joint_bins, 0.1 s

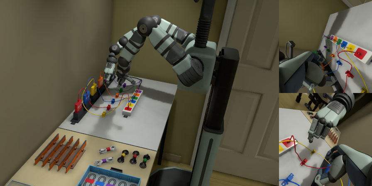R joints 114 10 28 77 -9 -38 -81, 544 -30 171, 0 0 -100, 0 100 0, 29, tips 13 11 90, 13 68 91, 5 37 62, -8 34 56. L joints 133 -5 8 112 -31 4 -83, 471 16 177, 33 0 -94, 1 100 0, 30, tips 13 -10 104, 13 -68 105, 5 -37 62, -8 -34 55. Torso joints 771. Base. Camera 44 1485 945, 18 -87 -46, -96 -25 10

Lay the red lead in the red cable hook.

139 132 127 137 128 126 130 93 128 128 128 128 128 128 128 128 128 128 128 128 140 132 126 136 126 122 128 96 128 128 128 128 128 128 128 128 128 128 128 128 128 128 128 128
